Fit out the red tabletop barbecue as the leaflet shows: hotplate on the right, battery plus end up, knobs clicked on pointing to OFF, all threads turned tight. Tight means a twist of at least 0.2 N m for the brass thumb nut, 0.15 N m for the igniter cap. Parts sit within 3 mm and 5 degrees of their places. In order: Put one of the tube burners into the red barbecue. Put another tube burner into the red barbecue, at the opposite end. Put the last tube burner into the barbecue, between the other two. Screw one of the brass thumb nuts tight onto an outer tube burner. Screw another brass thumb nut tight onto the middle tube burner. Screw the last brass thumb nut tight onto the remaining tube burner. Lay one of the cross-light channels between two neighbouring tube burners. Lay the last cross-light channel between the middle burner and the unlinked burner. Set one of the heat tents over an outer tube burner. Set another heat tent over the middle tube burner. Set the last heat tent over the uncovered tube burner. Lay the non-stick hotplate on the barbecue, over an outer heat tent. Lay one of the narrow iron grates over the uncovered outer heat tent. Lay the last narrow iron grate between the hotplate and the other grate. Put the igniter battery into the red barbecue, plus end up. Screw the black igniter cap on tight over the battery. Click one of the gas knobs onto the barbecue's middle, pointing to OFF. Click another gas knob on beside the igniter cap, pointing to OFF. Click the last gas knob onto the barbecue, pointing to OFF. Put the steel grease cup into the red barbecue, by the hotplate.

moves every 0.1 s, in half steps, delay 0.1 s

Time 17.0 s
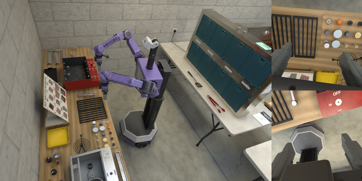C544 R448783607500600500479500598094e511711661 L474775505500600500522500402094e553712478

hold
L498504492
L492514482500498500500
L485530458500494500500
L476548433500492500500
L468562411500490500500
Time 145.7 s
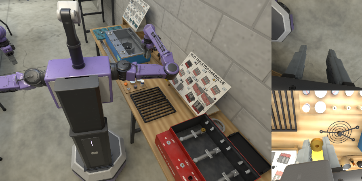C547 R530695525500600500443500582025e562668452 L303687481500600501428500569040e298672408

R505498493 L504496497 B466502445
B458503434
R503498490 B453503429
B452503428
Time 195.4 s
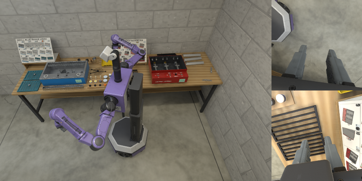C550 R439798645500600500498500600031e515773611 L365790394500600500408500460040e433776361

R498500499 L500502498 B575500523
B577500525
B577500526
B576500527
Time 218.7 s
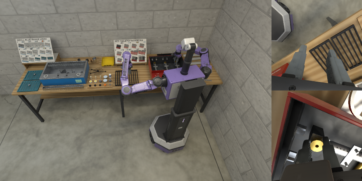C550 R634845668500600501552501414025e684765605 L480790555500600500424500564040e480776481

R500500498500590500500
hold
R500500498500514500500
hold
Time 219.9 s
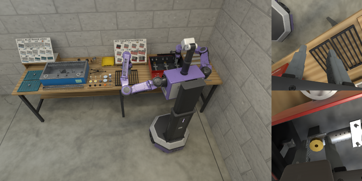C550 R634845668500600500495500400031e683762605 L480790555500600500423500564040e480776481

R498500500500434500500e506514501
R500500502500402500500
R502500501500378500500
R502500500500370500500e511526502
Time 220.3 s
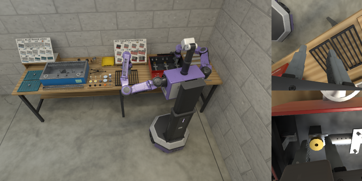C550 R633845668500600500527500404032e683764606 L480790555500600500423500564040e480776481

R500500498500368500500
R500500500500370500500
R500500502500370500500e504520501
R500500500500370500500
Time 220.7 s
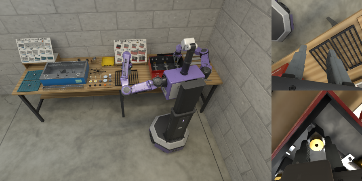C550 R634845668500600500587500451032e685768605 L480790555500600500423500564040e480776481

R500500498500368498500e508524500
R500500500500368500500
R500500500500370500500
R500500502500370500500e503516497
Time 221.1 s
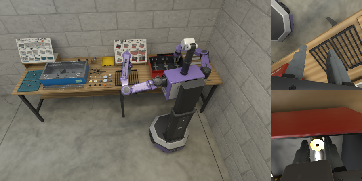C550 R634845668500600500596500527032e686771605 L480790555500600500423500564040e480776481

R500500500500370500500
R500500500500368500500e502522500
R502500500502370500500
R500500500502370500500
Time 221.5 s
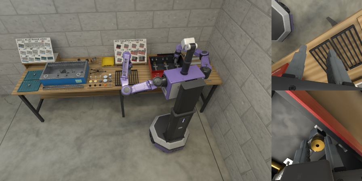C550 R634845668500600500549500587032e687774605 L480790555500600500423500564040e480776481

R500500500502370500500e503518497
R500500500500368500500
R500500500500368500500
R500502500500368500500e500520498
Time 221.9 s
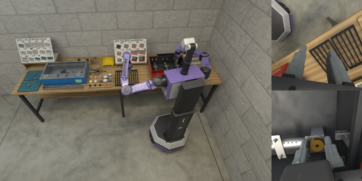C550 R634845668500600500473500596032e687777605 L480790555500600500424500564040e480775481

R500502498502370500500
R500500500502370500500
R500500500502370500500e501518498
R500498500500368500500
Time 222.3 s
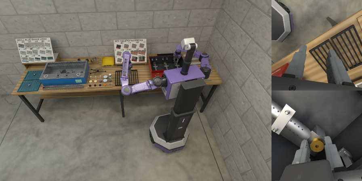C550 R634845668500600500413500549032e688780604 L480790555500600500423500564040e480776481

R500500500500368500500
R500500500500376500500e500512498
R500500500500414500500
R500500500500456500500
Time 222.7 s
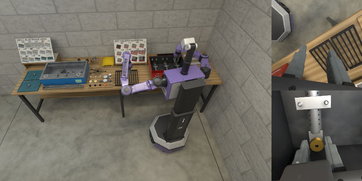C550 R634845668500600500404500473032e688782604 L480790555500600500423500564040e480776481

hold
hold
hold
R500500500500500500489
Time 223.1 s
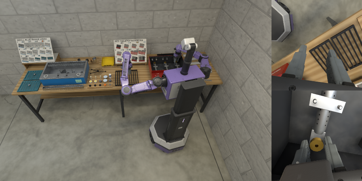C550 R634845668500600500411500455032e687783604 L480790555500600500423500564040e480776481

hold
hold
hold
R500500498500508500500
R500500498500544500500
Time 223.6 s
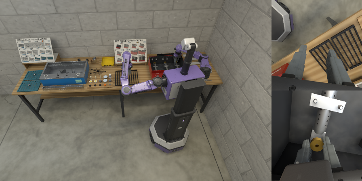C550 R634845668500600500411500455026e687783604 L480790555500600500423500564040e480776481

R500500498500588500500e500492502
R500500498500620500500
R500500498500632500500e500488502
R500500498500634500500
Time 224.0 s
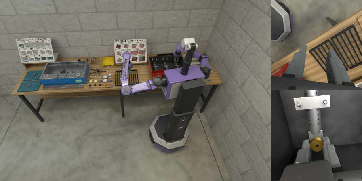C550 R634845668500600500400500494026e688782604 L480790555500600500423500564040e480776481

R500500498500634500500e499488502
R500500498500634500500
R500500498498634500500e498490500
R500500498500634502500
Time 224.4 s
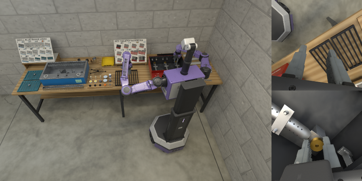C550 R634845668500600501426500567026e688779604 L480790555500600500423500564040e480776481

R500500498500634502500
R500500498500634500500e500484500
R500500498498634500500
R500498498498634500500
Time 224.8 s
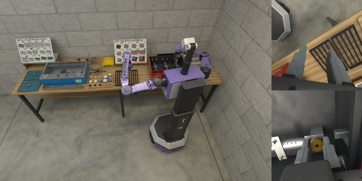C550 R634845668500600501498499600026e687776605 L480790555500600500423500564040e480776481

R500498498498634500500e496482501
R500498498498634500500
R500500498500634500500e498486500
R500500498500634500500
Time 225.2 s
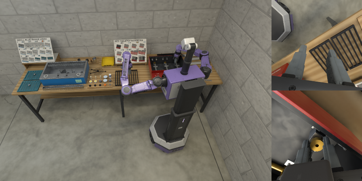C550 R634845668500600500570500571026e687773605 L480790555500600500423500564040e480776481

R500500498500634502500e495484503
R500498498500634502500
R500498498500634502500e495484503
R500498498499634502500
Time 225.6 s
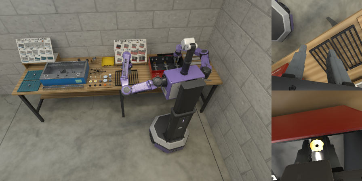C550 R634845668500600501600500499026e686770605 L480790555500600500423500564040e480776481

R500498498498634500500e494484499
R500498498500634500500
R500498498500634500500
R500498498500634500500e490478500
